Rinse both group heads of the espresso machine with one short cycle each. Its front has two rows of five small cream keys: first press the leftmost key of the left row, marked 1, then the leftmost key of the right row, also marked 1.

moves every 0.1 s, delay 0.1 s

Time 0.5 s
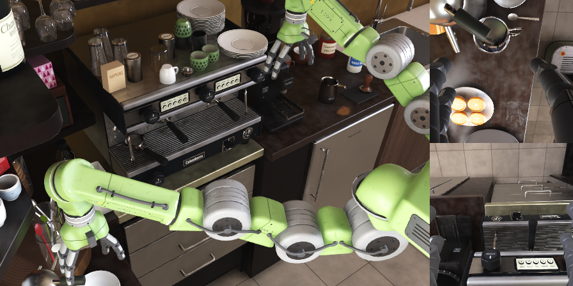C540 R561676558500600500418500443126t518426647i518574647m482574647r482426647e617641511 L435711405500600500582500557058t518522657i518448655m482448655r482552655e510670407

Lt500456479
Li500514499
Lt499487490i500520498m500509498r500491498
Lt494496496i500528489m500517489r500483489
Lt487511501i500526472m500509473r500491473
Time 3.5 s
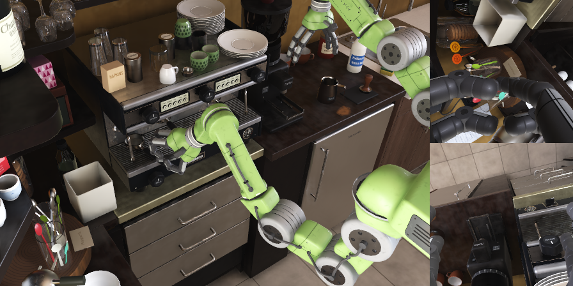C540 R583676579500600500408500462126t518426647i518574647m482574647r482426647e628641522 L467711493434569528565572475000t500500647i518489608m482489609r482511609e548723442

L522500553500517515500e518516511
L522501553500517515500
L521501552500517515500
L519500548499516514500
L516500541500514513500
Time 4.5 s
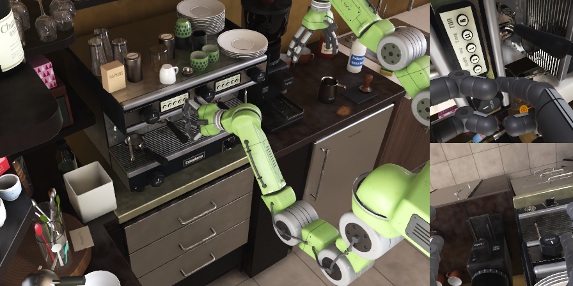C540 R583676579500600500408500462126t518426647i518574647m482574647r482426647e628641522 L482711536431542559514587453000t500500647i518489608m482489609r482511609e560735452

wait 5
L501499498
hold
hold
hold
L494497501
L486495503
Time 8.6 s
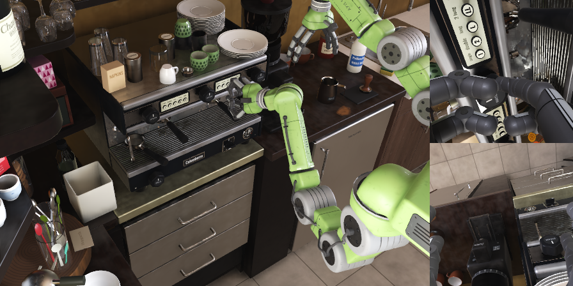C540 R583676579500600500408500462126t518426647i518574647m482574647r482426647e628641522 L517710563436542564510587453000t500500647i518489608m482489609r482511609e574731465

hold
hold
hold
hold
L498499509
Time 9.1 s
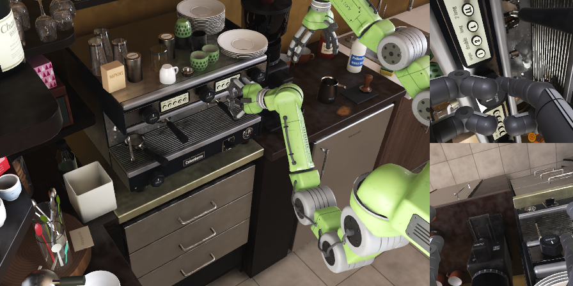C540 R583676579500600500408500462126t518426647i518574647m482574647r482426647e628641522 L517710563436542564510588453000t500500647i518489608m482489609r482511609e574732465

L495499518
L492500522
L491500521
L491499516
L492499511
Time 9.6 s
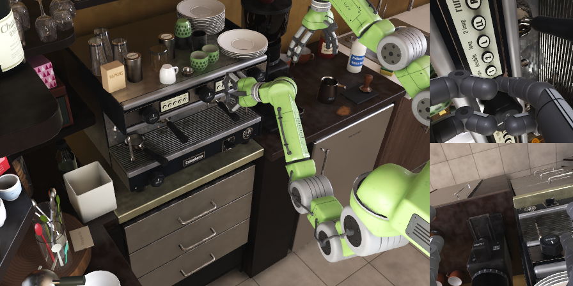C540 R583676579500600500408500462126t518426647i518574647m482574647r482426647e628641522 L513710573436543564510587453000t500500647i518489608m482489609r482511609e572727470

L494499508
L495498507
L496499505
hold
L500501498
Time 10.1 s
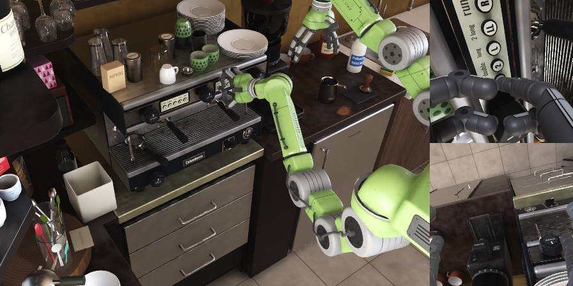C540 R583676578500600500408500462126t518426647i518574647m482574647r482426647e628641522 L511709577436542564510587453000t500502647i518489608m482489609r482511609e570723474

L504501491t501497499
L511501481t501497499e507510486
L519499471t500499500
L527497460
L530497455
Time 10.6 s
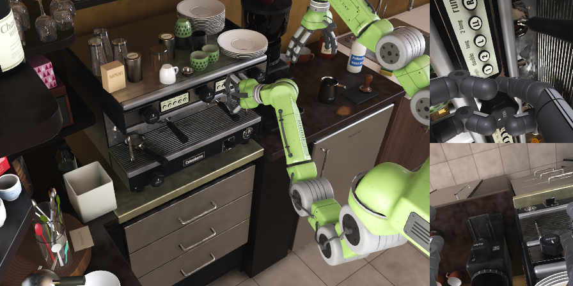C540 R582677580500600499408500462126t518426647i518574647m482574647r482426647e628641522 L516710569436542565510588453000t500499646i518489608m482489609r482511609e573728468

L528498458500500500500
L523500466
L516501476
L510501484
L505500491
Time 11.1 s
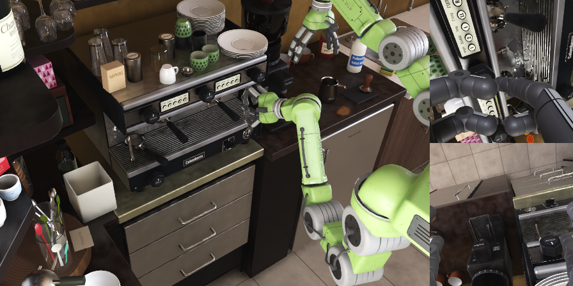C540 R583676579500600500408500462126t518426647i518574647m482574647r482426647e628641522 L529710550437542565510588453000t500499647i518489608m482489609r482511609e580737455

hold
hold
hold
hold
hold
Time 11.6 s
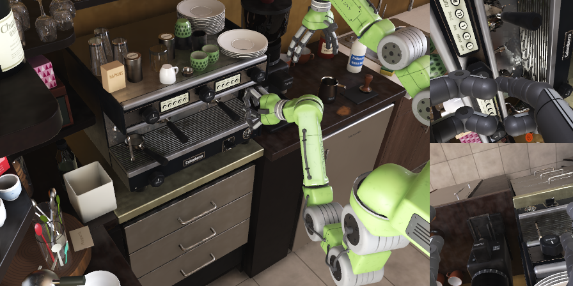C540 R583676579500600500408500462126t518426647i518574647m482574647r482426647e628641522 L529710549437542565510588453000t500499647i518489608m482489609r482511609e581738455

hold
Lt501504502i500499504m500499504r500501504
Lt505522507i500490522m500490521r500510521
Lt509545507i500467537m500467537r500533537
Lt513556501i500450532m500450532r500550532
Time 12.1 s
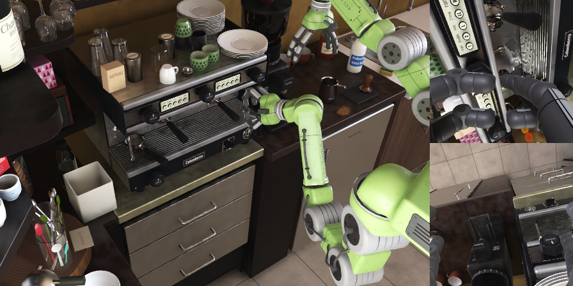C540 R583676579500600500408500462126t518426647i518574647m482574647r482426647e628641522 L529710550437542565510588453013t503513652i518484623m482484623r482516623e581737455

Lt512550494i500449515m500449515r500551515
Lt508531493i500467502m500467502
Lt505515495r500516499
hold
Lt501502499m500499500
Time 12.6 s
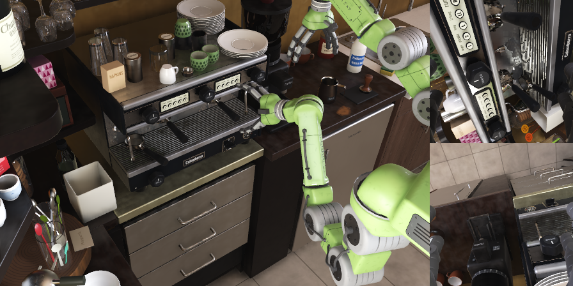C540 R583676579500600500408500462126t518426647i518574647m482574647r482426647e628641522 L529710549437542565510588453126t518573647i518427646m482426647r482574647e581738455

hold
Lr500499500
hold
hold
hold
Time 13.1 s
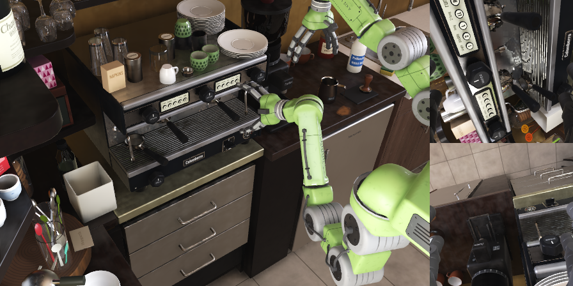C540 R583676579500600500408500462126t518426647i518574647m482574647r482426647e628641522 L529710549437542565510588453126t518574647i518426646m482426647r482574647e581738455

hold
hold
hold
hold
hold
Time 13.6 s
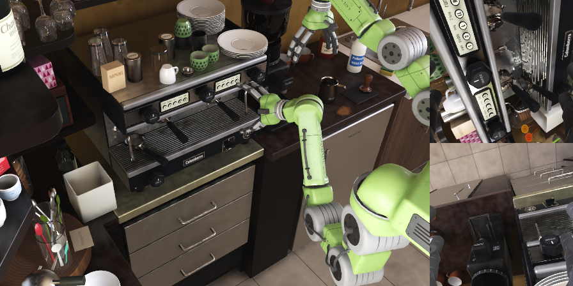C540 R583676579500600500408500462126t518426647i518574647m482574647r482426647e628641522 L529710549437542565510588453126t518574647i518426646m482426647r482574647e581738455

hold
hold
hold
hold
hold
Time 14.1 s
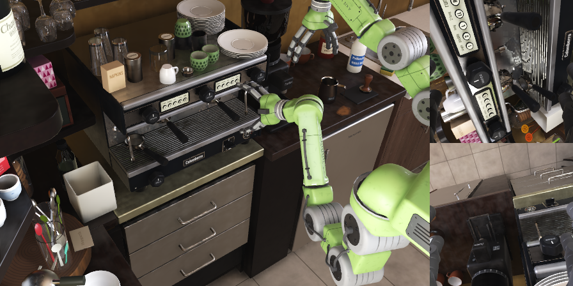C540 R583676579500600500408500462126t518426647i518574647m482574647r482426647e628641522 L529710549437542565510588453126t518574647i518426646m482426647r482574647e581738455

done
